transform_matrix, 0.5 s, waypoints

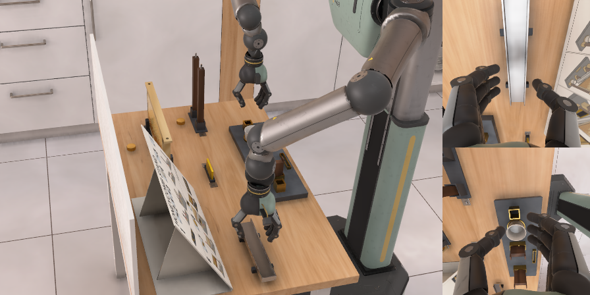R 353 -148 134, 0 0 -100, -100 0 0, 37, tips 0 -28 144, 23 27 146, 0 27 146, -23 27 146. L 503 387 64, -1 0 -100, 99 -11 -1, 57, tips 0 38 145, 23 -37 147, 0 -37 147, -23 -37 147. Base. Camera 961 1574 1266, -23 -78 -59, -96 26 3
right matrix: -0.002 -1.000 0.000 0.353 -1.000 0.002 0.003 -0.148 -0.003 0.000 -1.000 0.134; gripper: 0.037; thumb: 0.000 -0.028 0.144; index: 0.023 0.027 0.146; middle: 0.000 0.027 0.146; ring: -0.023 0.027 0.146
left matrix: 0.108 0.994 -0.010 0.503 0.994 -0.108 -0.001 0.387 -0.002 -0.010 -1.000 0.064; gripper: 0.057; thumb: 0.000 0.038 0.145; index: 0.023 -0.037 0.147; middle: 0.000 -0.037 0.147; ring: -0.023 -0.037 0.147
base: 0.000 0.000 0.000

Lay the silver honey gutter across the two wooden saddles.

right matrix: -0.002 -1.000 0.000 0.353 -1.000 0.002 0.003 -0.147 -0.003 0.000 -1.000 0.134; thumb: 0.000 -0.029 0.144; ring: -0.023 0.028 0.146
left matrix: 0.019 1.000 -0.007 0.506 1.000 -0.019 0.004 0.406 0.004 -0.007 -1.000 0.061
